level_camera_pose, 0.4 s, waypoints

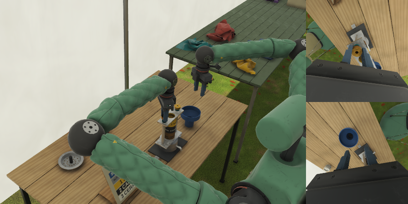R 271 897 1333, 0 100 1, 51 1 -86, 44. L 88 927 1153, 0 100 -1, -23 1 97, 27. Base. Camera 1169, 2 59 81, 100 -4 0
R568724583500600501551501414044 L522732538500600499477501597027 B500500500

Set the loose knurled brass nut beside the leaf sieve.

R568724583500600501551500414044 L522732538500600499477500597000
